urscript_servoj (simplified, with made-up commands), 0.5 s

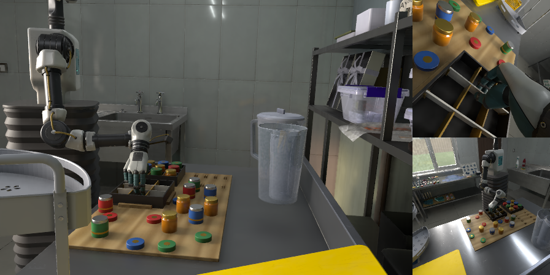R joints -1 19 93 -18 -98 100, 336 -456 843, 2 -2 -100, -20 -98 1, 0, tips 16 42 124, 21 55 124, 5 54 124, -10 40 66, -22 39 59. Torso joints 437. Base. Camera 315 -1646 1253, 20 96 -18, 98 -19 3
servoj([-0.0184, 0.3386, 1.6293, -0.3190, -1.7114, 1.7368])
rq_move(255)
set_thumb([0.016, 0.042, 0.124])
set_index([0.021, 0.055, 0.124])
set_middle([0.005, 0.054, 0.124])
set_ring([-0.010, 0.040, 0.066])
set_little([-0.022, 0.039, 0.059])
set_torso([0.437])
set_base([0.000, 0.000, 0.0000])

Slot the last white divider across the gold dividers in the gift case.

servoj([-0.0152, 0.3548, 1.6642, -0.3027, -1.7505, 1.7282])
rq_move(176)
set_thumb([0.016, 0.021, 0.124])
set_index([0.022, 0.074, 0.125])
set_middle([0.005, 0.072, 0.125])
set_ring([-0.010, 0.040, 0.067])
set_little([-0.021, 0.039, 0.059])
